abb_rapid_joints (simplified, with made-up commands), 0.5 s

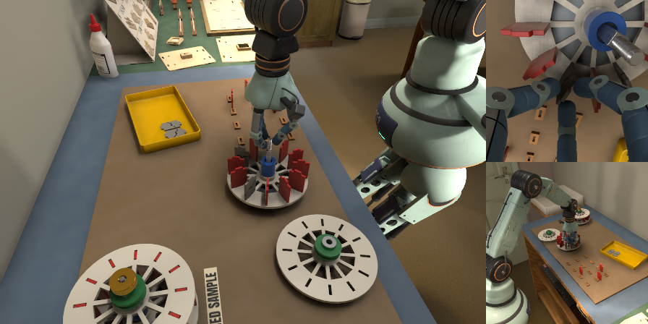R joints -33 27 100 -6 47 39, 414 272 87, 0 0 -100, 100 -5 0, 15, tips 0 -16 147, 14 8 146, -14 8 146. Torso joints 282. Base. Camera 444 801 487, 3 -75 -66, -100 -4 0
MoveAbsJ [-32.8,27.0,99.8,-5.6,47.3,39.2], v10, fine, tool0;
g_MoveTo 15.4;
Set_thumb [0.0,-15.8,146.5];
Set_index [13.6,7.7,146.2];
Set_middle [-13.5,7.7,146.3];
Set_torso [282.2];
Set_base [0.0,0.0,0.0];

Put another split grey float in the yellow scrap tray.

MoveAbsJ [-32.8,27.0,99.8,-5.6,47.2,39.3], v10, fine, tool0;
g_MoveTo 2.7;
Set_thumb [0.0,-7.4,146.7];
Set_index [7.5,4.6,146.4];
Set_middle [-7.4,4.6,146.5];
Set_base [0.1,0.0,0.0];
